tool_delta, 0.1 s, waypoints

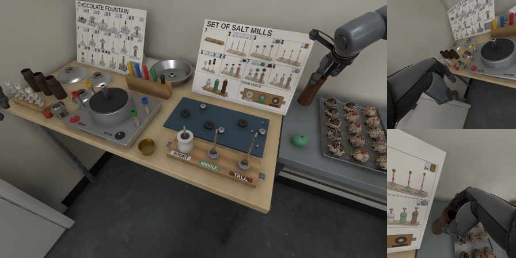R 446 371 569, -9 99 12, 76 -1 65, 42, tips 16 16 123, 26 75 125, 6 75 125, -13 41 61. L -452 287 312, -2 100 1, 47 2 -88, 10, tips 16 -28 123, 25 -65 125, 6 -43 74, -13 -40 67. Base. Head 0 49. Camera 1392, 0 75 66, 100 0 0

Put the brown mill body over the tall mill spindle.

R508500449500500499486t502515498i499492499m500492498r500500497 L501500500500500500501t500500500i500500500m500500500r500500500 B500500500 E497500
